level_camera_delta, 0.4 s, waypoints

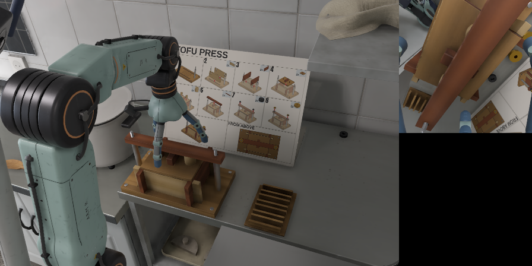R -124 629 753, 0 100 -4, 39 4 92, 142, tips 0 -82 146, 70 41 147, -71 41 147. Base. Camera 774, -5 63 78, 100 9 0

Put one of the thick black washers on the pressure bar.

R521476502504511497500t500500500i500499500m500500499 B500500500
